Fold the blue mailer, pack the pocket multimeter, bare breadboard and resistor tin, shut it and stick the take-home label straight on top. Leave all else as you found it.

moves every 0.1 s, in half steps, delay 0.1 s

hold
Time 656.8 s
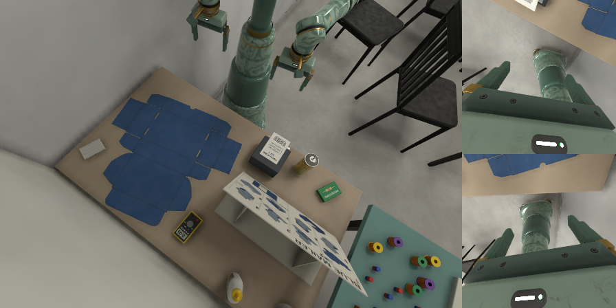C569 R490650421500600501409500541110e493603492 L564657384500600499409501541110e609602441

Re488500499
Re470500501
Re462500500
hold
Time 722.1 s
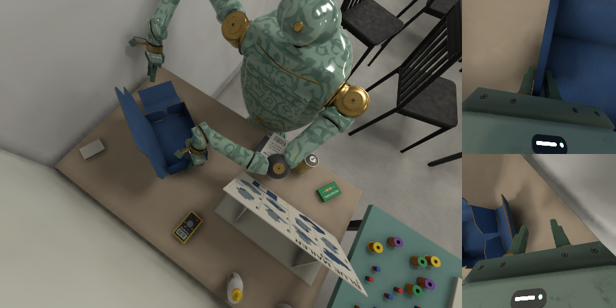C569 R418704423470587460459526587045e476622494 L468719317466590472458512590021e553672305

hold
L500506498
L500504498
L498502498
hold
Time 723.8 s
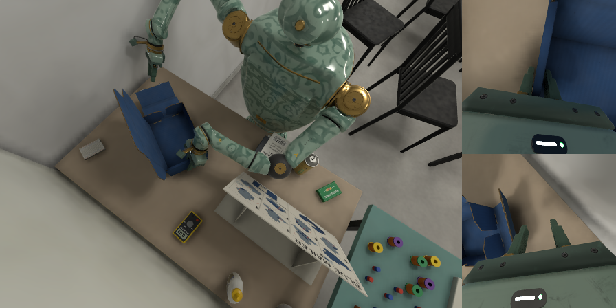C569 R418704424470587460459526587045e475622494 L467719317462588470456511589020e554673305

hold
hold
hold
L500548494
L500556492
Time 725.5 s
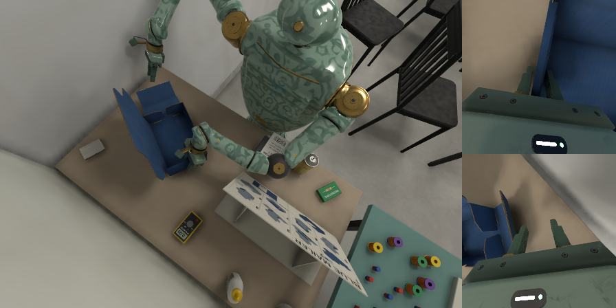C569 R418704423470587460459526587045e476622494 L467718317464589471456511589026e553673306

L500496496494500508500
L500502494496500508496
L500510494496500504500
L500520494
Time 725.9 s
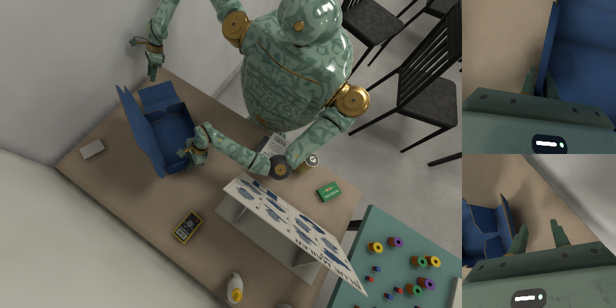C569 R418704423470587460459526587045e476622494 L467718317460587470457511590015e554673305

L502528494
L502534496
L502542494
R498502498 L502544494
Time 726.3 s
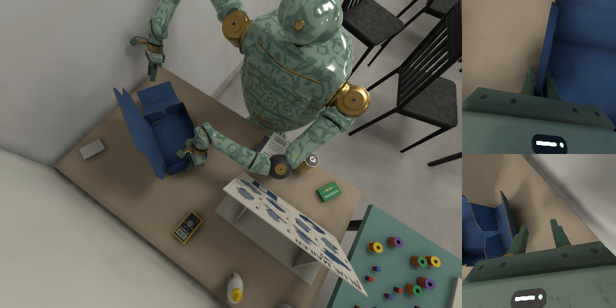C569 R418704424470587460459526587045e475622494 L466718317460587471457511590016e554673305

hold
L502540494
hold
hold
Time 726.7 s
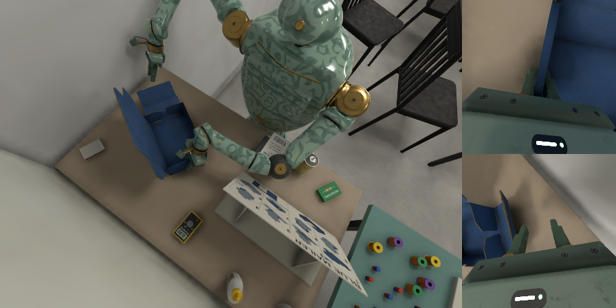C569 R418704424470587460459526587045e475622494 L467719317461587471457510590015e554674305

hold
L502538494
hold
hold
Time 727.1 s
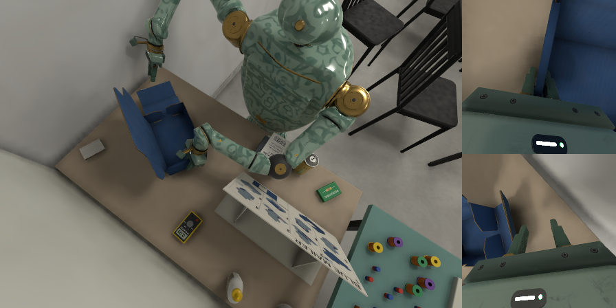C569 R418704424470587460459526587045e475622494 L467719317461587471457511590016e554674305

hold
hold
hold
hold
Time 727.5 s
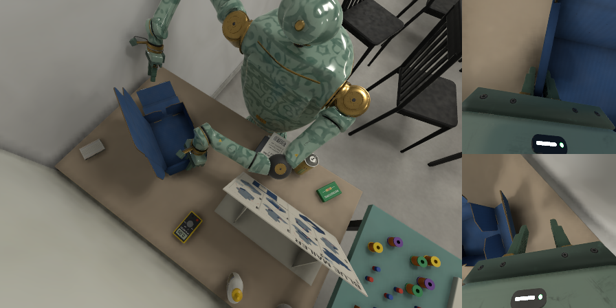C569 R418704424470587460459526587045e475622494 L467719317461587471457511589016e554674305

hold
L504538490
L505538488
hold
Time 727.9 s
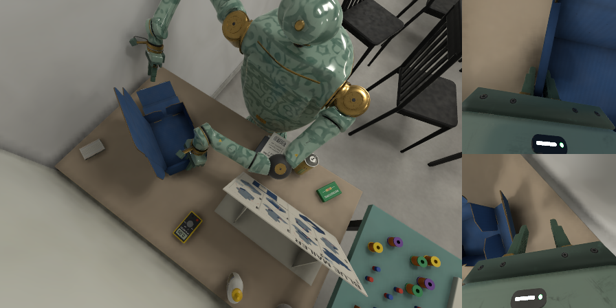C569 R418704424470587460459526587045e475622494 L467719317461587471457511589016e554674305

L505540486494500502503
hold
L505542488
hold
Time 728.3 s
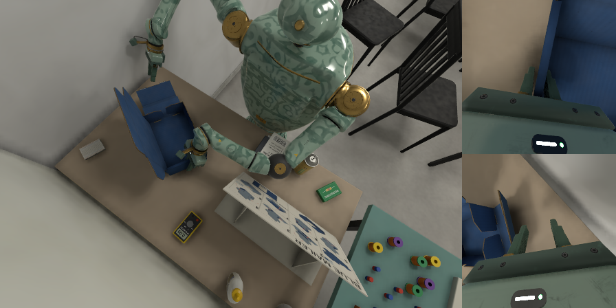C569 R418704424470587460459526587045e476622494 L467720316463588470457512589019e554674306

hold
hold
hold
L503542488
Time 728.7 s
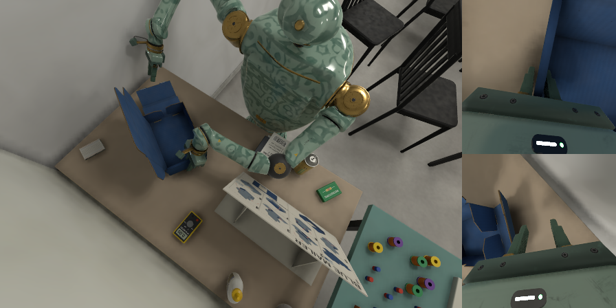C569 R418704424470587460459526587045e476622494 L467720316463588471457512589019e554674306

L501544488
L500548490
L501550488
L501544488
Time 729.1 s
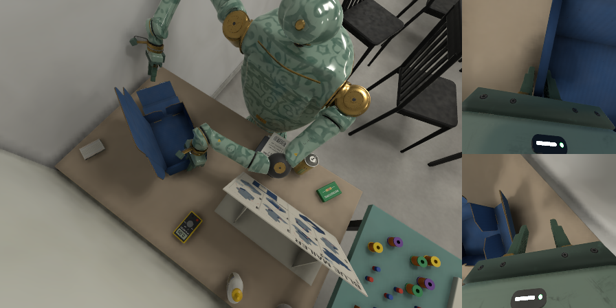C569 R418704424470587460459526587045e475622494 L467720317464589471457512590019e553674306

L501538488
L501536488
hold
hold
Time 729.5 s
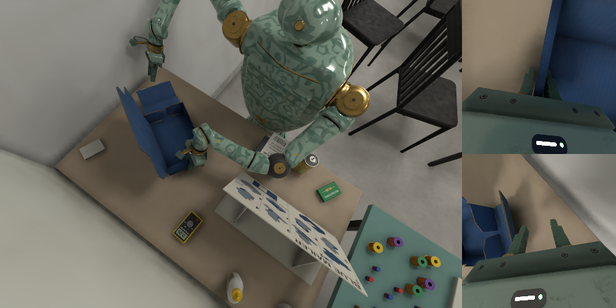C569 R418704424470587460459526587045e475622494 L467720317464589471457512590019e553674306

hold
hold
hold
R502530462498498498500 L498530490
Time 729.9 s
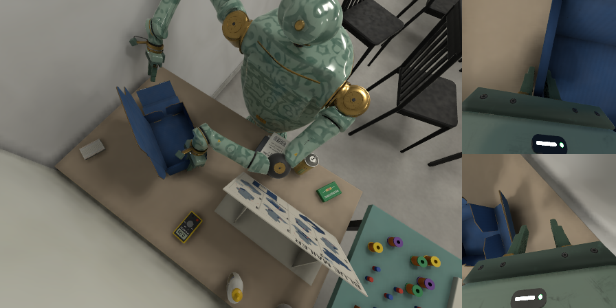C569 R418704424470587460459526587045e476622494 L467720317464589471457512590019e553674306

R505554428494496496500 L498524494
R511538422 L496518496
R517502439 L496514496
R522478449 L498514496496500508503
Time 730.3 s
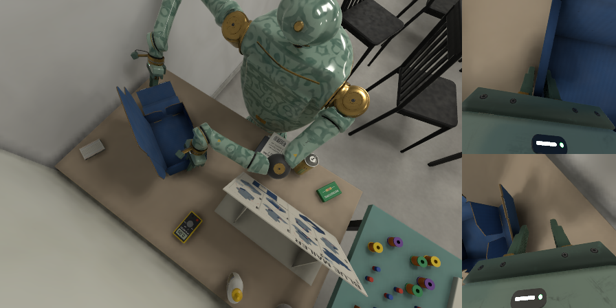C569 R421710410472586457458529586045e467628489 L467719317463588470457512589019e553674306

R522470453 L498516498
R520466455
R520466455
R522474451
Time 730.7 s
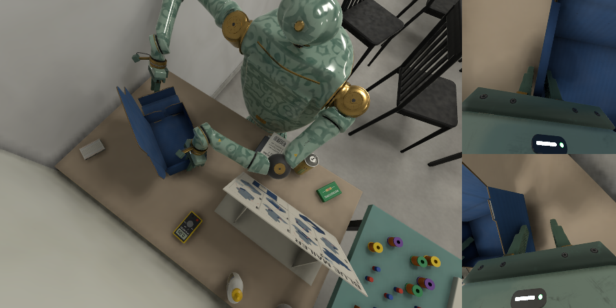C569 R425704402472586458458529586045e465629488 L467719316462588470457512589022e554674306

R524480447
R524488445
R524494445
R524502447
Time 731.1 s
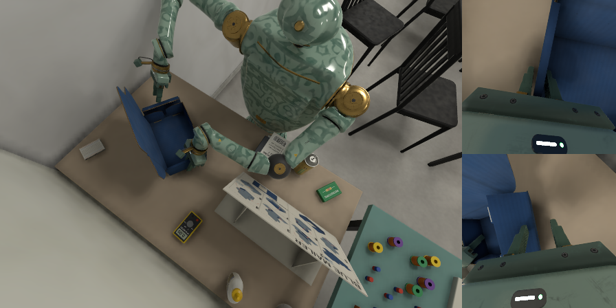C569 R431700390472586458458529586045e458635482 L467719316462588470457512589022e554674306

R522508451500500500492
R520512457
R515518467502498500495
R511528478508498502500
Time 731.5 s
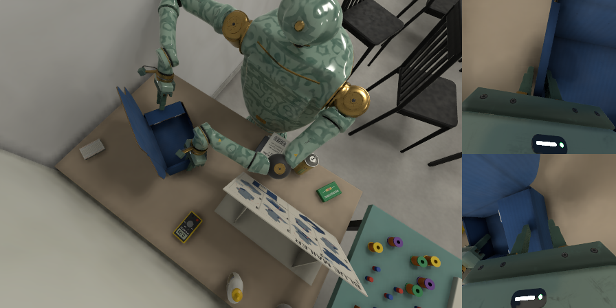C569 R435701381471586458458528586032e453642475 L467719316462588470457512589022e554674306

R505538488514500505500
R502542494522500511497
R500542500527500517496
R498544500527500519500e478538451
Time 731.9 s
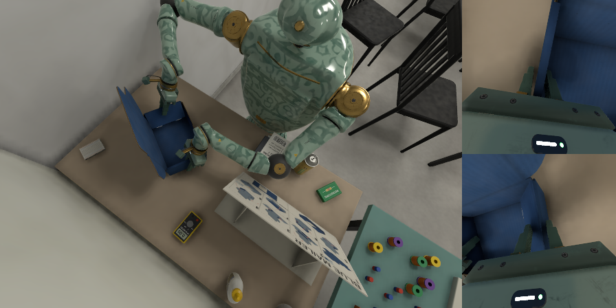C569 R436709379464588469456513589029e448650467 L467719316462588470457512589022e554674306

R498542502523500519488
R494536510525500517500
R491540516527500513490
R491538514520500505500
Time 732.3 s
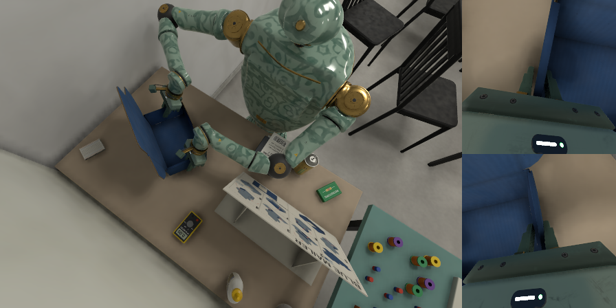C569 R435713380452586484456492590016e445655459 L467719316462588470457513589022e553674306

R494538508512500501500
R496536508
R496536506
R496538506
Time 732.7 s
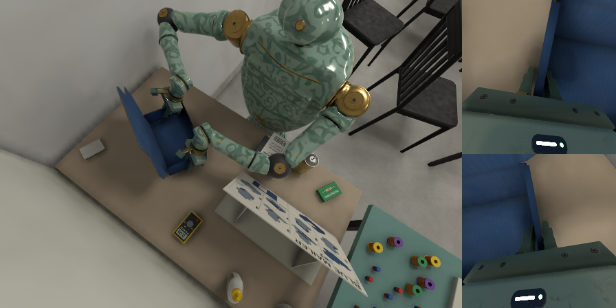C569 R435716381451586486456490589016e445657458 L467719316463588470457512589022e553674306

R496540508506500498508
R496536508
R496530508506502498507
hold
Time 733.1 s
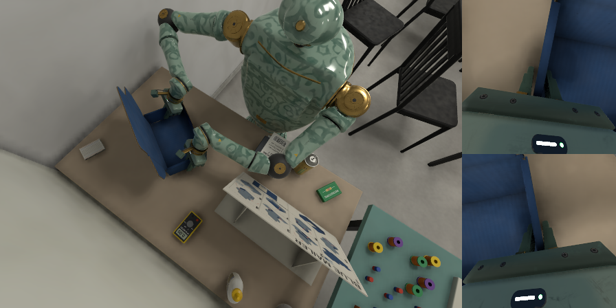C569 R435718381452587486456490589016e445657458 L467719316463588470457512589022e553674306

hold
hold
hold
hold
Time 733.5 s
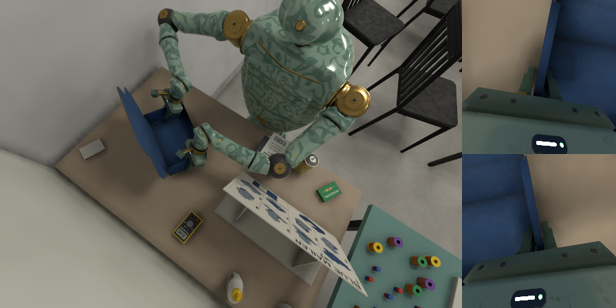C569 R435718381452587487456490589015e445657458 L467719316463588470457512589022e553674306

hold
R494524508
R491524512
R491528512
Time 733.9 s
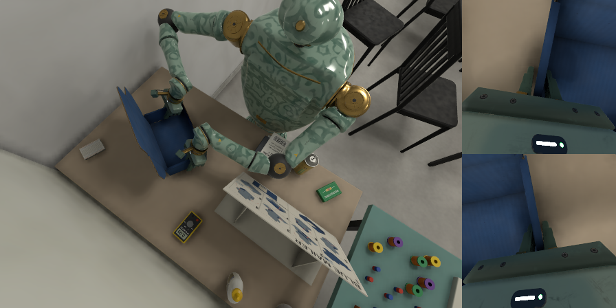C569 R435718381452587486457490589015e446657458 L467719316463588470457512589022e553674306

R491532514
R491534512
R491536512506498502510
R491536512506498502503
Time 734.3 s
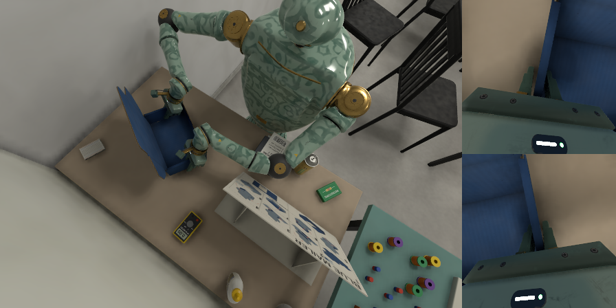C569 R435719381452587487457490590024e446657458 L467719316463588470457512589022e553674306

R492534510
hold
R490530510
hold
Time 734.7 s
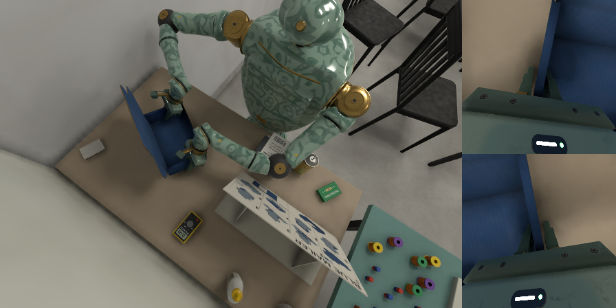C569 R435719382454588489456488589020e445658458 L467719316463588470457512589022e553674306

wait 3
R492512504500500506508 L498506500498500506506
R492494498498500504509 L498492500498500506512
R492476498496500502500 L498458500e501480486
R496462498496500496500 L498422500498500504506e493462484
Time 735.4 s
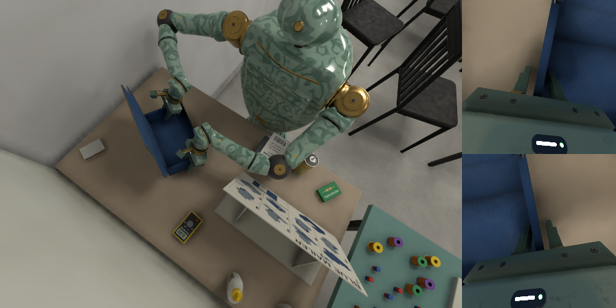C569 R434717382455588489456489589029e445657458 L467716316461587470457512589034e554672305

R500452500496500492500 L504406502e489454485
R500452502496500490503 L512410505502498498507
R500454500496500490500 L533430515508496490500
R502456500498500490503 L557452529515494481508
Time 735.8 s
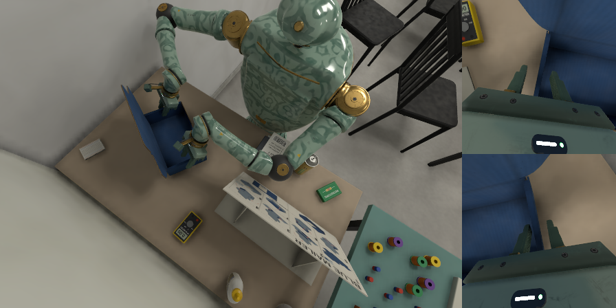C569 R434707381461591486456494590032e445652460 L470698318463588471456511589047e552663301

R502454500498500490500 L575466535521494475500
R502456498496500490510 L582472540523494473508
R508462492494500496500 L586474540525492471500
R519470487494500504515 L586474540525492469507
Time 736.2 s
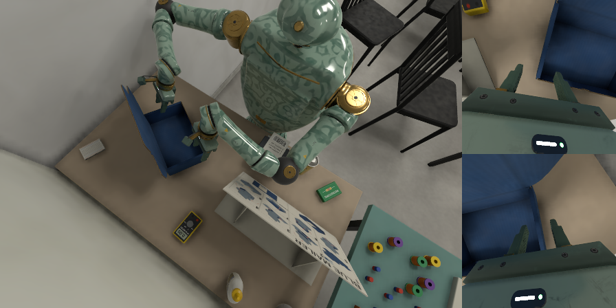C569 R435698381466593484456499590045e445648462 L486691326481597484453505588063e554655296

R527476479494500510500 L586474540525492469500
R529480477493500514500 L580476538523494473500
R521488485496500510500 L551484526515496481500
L520496511506498490500
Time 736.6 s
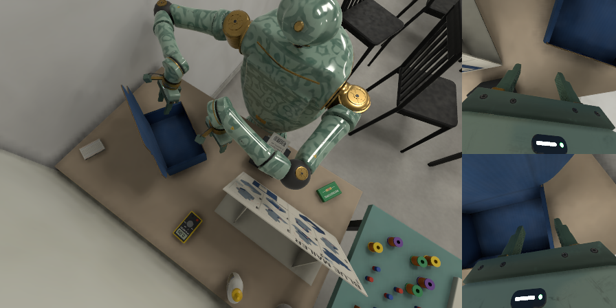C569 R440694377459589480456500590060e444649458 L501686333498600498449500586070e558645291

hold
hold
hold
hold
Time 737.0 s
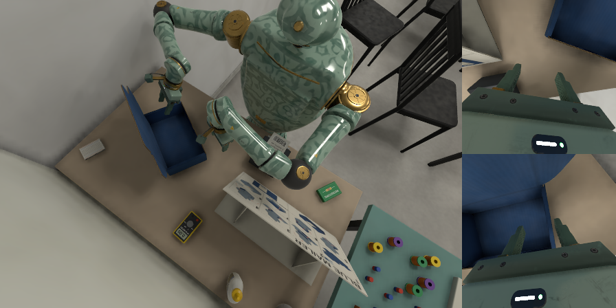C569 R440694377459589480456500590060e444649458 L501686333499600499449500586070e558645291

hold
L502500500
hold
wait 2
B500500501
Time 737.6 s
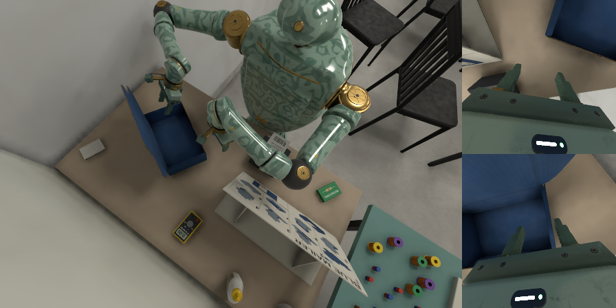C569 R440694377459589480456500590060e444649458 L502686333500600499449500586070e558645291

B501500511
B502499528
B502499543
B502499548
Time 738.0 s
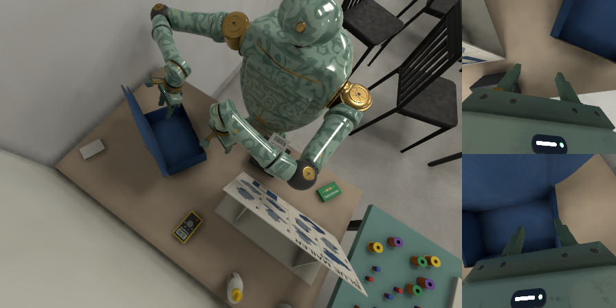C569 R442694367461589477449500586060e440649448 L506686328500600499443501582070e565645290

L502500500 B502499540
B501499522
hold
hold
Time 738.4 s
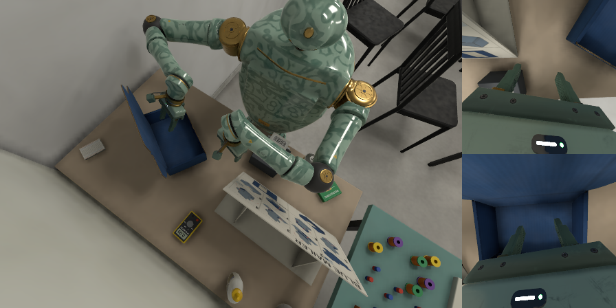C569 R445694356463589474443500582060e436649437 L512686322500600499437500578070e574645289

hold
hold
hold
hold
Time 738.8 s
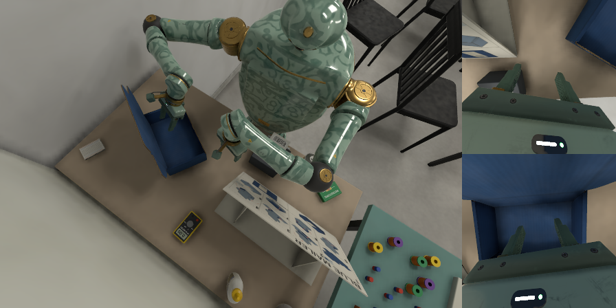C569 R445694357463589474443500582060e436649437 L512686323500600499437500578070e573645289

R525498471500498500503 L543490484500504500500
R551498442 L586482466500506500500
R563498427500496500500 L606478455500508500500e598490454
R563498427500496500500 L606478457500508500500e602492462
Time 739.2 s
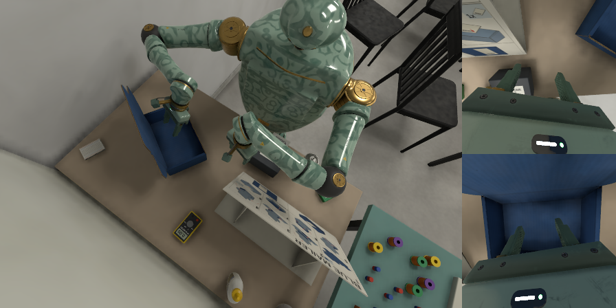C569 R451694349463589474442500581063e435652428 L523684318499600499439500579070e582643285

R559500431500496500500 L604480461500508498500e603490471
R559498431500496500504 L604478461500508498500e609488477
R561498431 L606480459500508498500e613490485
R561498431500496500500 L604478459500508498500e612490495
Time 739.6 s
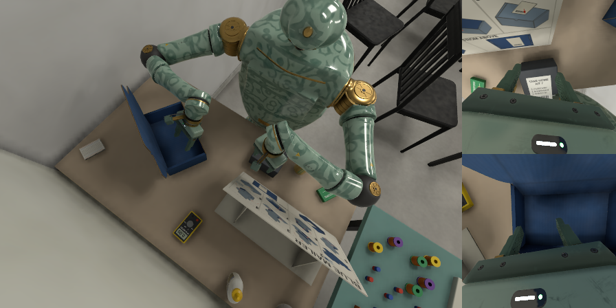C569 R466694332464589473440500580067e438655400 L547679309499600499445500583070e610641278

R561498431 L606478461500508498500
R559498431498496500500 L606478461500508498500
R555498428498494500500 L606480459500508498500
R549500428498494500503 L606482461500508498504
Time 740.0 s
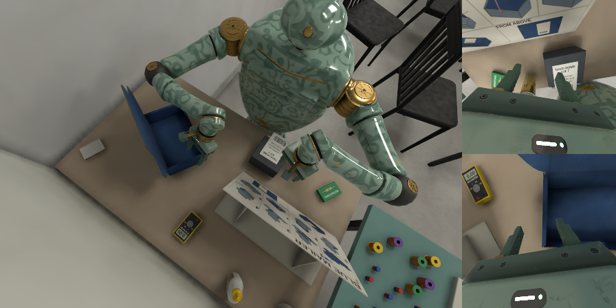C569 R478694317465589472437500578067e446654382 L569674300499600499450500587070e636640281

R533500427498492500500 L606490467500508498500e614504545
R515502425498490500500 L607498471500506498510e614508557
R493506422500488500500e535534468 L609510479500506498500e615506569
R476508419500486500500 L611520483500504498511
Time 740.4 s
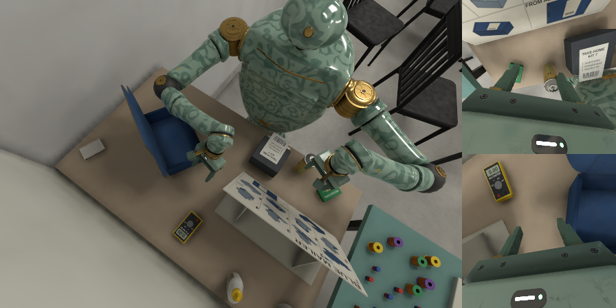C569 R482694300467589470432500574070e454658371 L592674295499600500454500589080e661641293

R464510416498486500500 L611526487500504498500
R460508416496484500510 L609526487500504498506
R464510416498486500500 L603532491500504498500
R470514415498488502526 L591540490
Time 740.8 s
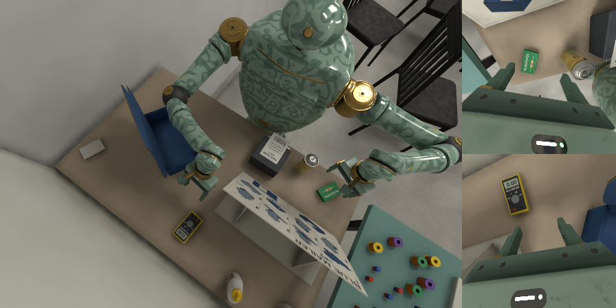C569 R476696285470590467426500567080e459661367 L612679292499600500456499590092e678637310

R478516413498492502500 L564562493498502498500e533488568
R484522413498494502511 L536582496e516504535
R487532425496494500500 L514598499e508510510
R491542442 L504602500500502500500
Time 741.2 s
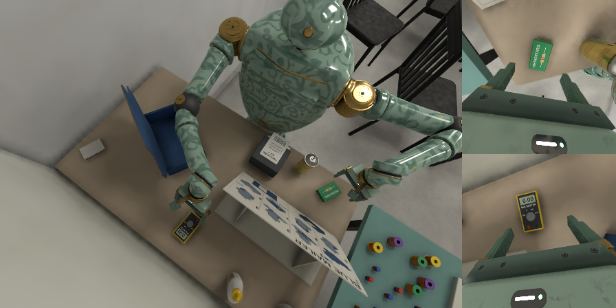C569 R473702265472590466422500563109e474659355 L624697291500600500457500590092e686635325

R493542468 L498580502
R496534490498498502500 L498550502
R496520500 L498522502
R496506502
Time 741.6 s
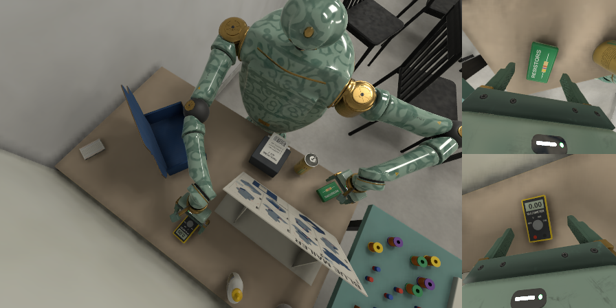C569 R472709261472589465421500562109e480659352 L624709291500600500458500591092e685636323

hold
hold
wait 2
R498498502
L500498500
